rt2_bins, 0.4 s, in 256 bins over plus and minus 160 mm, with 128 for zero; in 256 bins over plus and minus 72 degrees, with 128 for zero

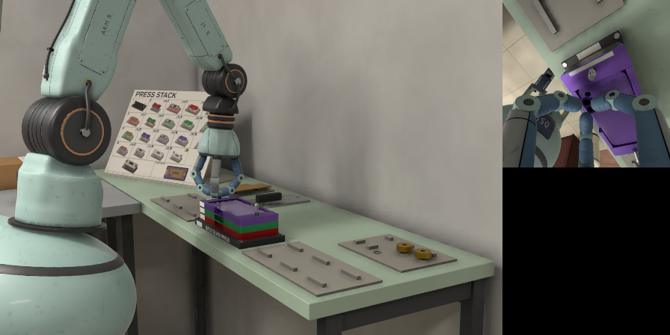R 304 -35 72, -10 5 -99, 14 -99 -6, 14, tips 0 -15 132, 14 8 133, -13 7 132. Base. Camera -693 -953 374, 76 62 -17, 63 -78 -2

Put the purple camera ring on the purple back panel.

0 127 128 116 128 128 127 255 128 128 128 128 128 128 128 128 128 128 128 128
